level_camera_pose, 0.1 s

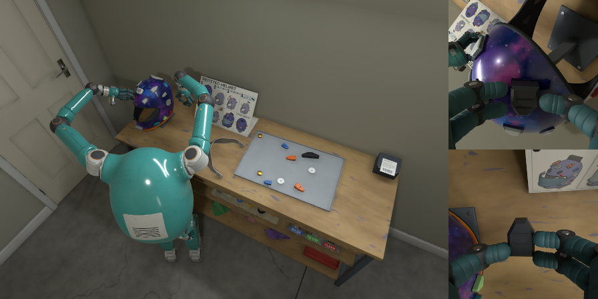R -312 1230 1358, -3 99 10, 87 7 -48, 21, tips 0 -21 130, 12 17 131, -12 17 131. L -637 1133 1332, 77 56 30, -64 70 33, 31, tips 0 25 130, 12 -23 131, -12 -23 131. Base. Camera 2211, -4 79 62, 100 5 0
R422807589497599510587507452021t500500500i500500500m500500500 L341783583577556530436570533031t500500500i500500500m500500500 B500500500

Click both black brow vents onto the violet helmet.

R414803584495597523585517450007t500516489i500489495m500488494 L339782582577556530437570533031
